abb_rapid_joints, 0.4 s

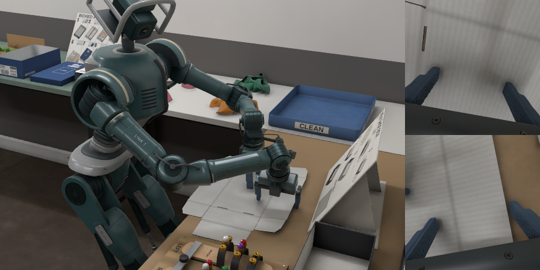R joints 58 14 -50 63 -111 87 -56, 563 -55 18, -3 41 -91, 100 2 -3, 110. L joints 61 23 -72 97 -121 96 67, 455 64 14, 9 0 -100, 0 -100 0, 100. Torso joints 347. Base. Camera 841 -1483 853, -32 86 -40, 93 36 2
T_ROB_R: MoveAbsJ [58.0,14.5,-49.9,62.5,-110.8,87.1,-56.1], vmax, fine, tool0;
T_ROB_R: g_MoveTo 110.0;
T_ROB_L: MoveAbsJ [60.9,23.1,-71.9,97.0,-120.6,96.4,67.3], vmax, fine, tool0;
T_ROB_L: g_MoveTo 99.5;
Set_torso [347.1];
Set_base [0.0,0.0,0.0];

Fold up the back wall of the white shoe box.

T_ROB_R: MoveAbsJ [58.4,13.9,-50.0,60.8,-110.8,86.9,-56.9], vmax, fine, tool0;
T_ROB_L: MoveAbsJ [59.7,23.0,-72.9,95.7,-122.2,94.4,67.0], vmax, fine, tool0;
T_ROB_L: g_MoveTo 99.7;
Set_torso [346.0];
